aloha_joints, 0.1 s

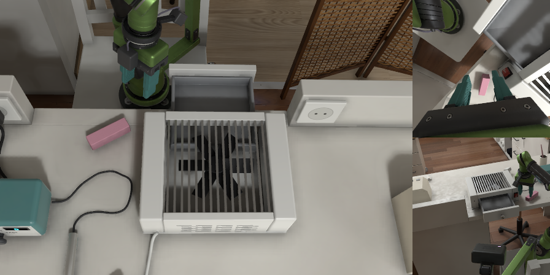R joints 8 -27 -12 98 -61 128 14, 157 -134 96, 2 -19 -98, 99 11 0, 46. Camera 568 -419 842, -28 35 -89, 72 69 5
[0.147, -0.466, -0.210, 1.718, -1.071, 2.242, 0.244, 0.49]

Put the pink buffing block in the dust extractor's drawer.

[0.197, -0.394, -0.328, 1.677, -1.045, 2.194, 0.263, 0.49]
